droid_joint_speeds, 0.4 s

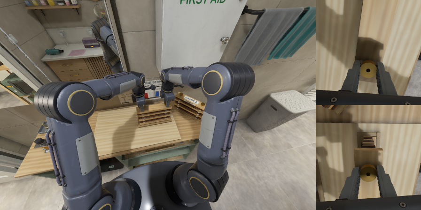R joints -24 33 -19 90 -11 62 -83, 499 -168 206, 0 0 -100, -99 -10 0, 27. L joints -34 45 -8 79 -13 66 129, 498 1 205, 0 0 -100, -100 -9 0, 25. Torso joints 513. Base. Camera 49 -16 743, 63 -13 -76, -20 -98 0

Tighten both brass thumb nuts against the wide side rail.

[-0.33, 0.09, -0.50, 0.00, 0.33, -0.02, 1.73, 0.83, 0.26, -0.01, 0.43, 0.01, -0.31, 0.06, -1.76, 1.00, -0.001, 0.000, 0.000, 0.000]
